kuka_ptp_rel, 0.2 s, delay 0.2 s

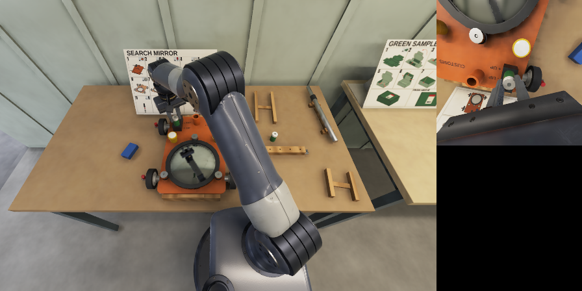R joints -35 55 56 0 69 5, 538 339 122, 0 0 -100, -50 87 0, 25. Torso joints 463. Base. Head 0 57. Camera 11 154 716, 54 0 -84, 0 -100 0

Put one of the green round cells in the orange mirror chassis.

PTP_REL {A1 0.01, A2 1.05, A3 0.51, A4 0.00, A5 -1.57, A6 -0.01}
GRIP(10.0)
